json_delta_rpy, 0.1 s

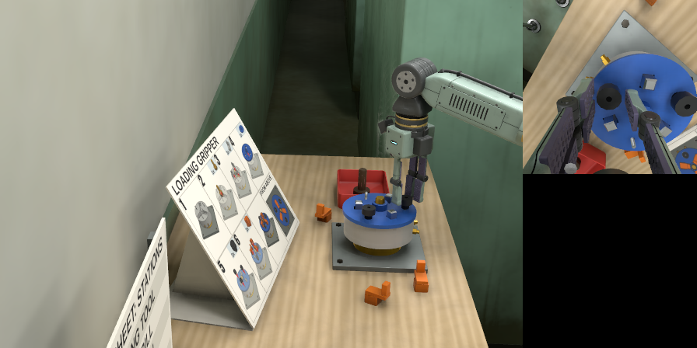R 546 264 993, -1 0 -100, 58 82 0, 34. Base. Camera 289 1679 1656, 34 -85 -40, -93 -38 0

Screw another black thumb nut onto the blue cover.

{"arm": {"rotation": {"roll": -0.1, "pitch": 0.0, "yaw": 0.1}}}
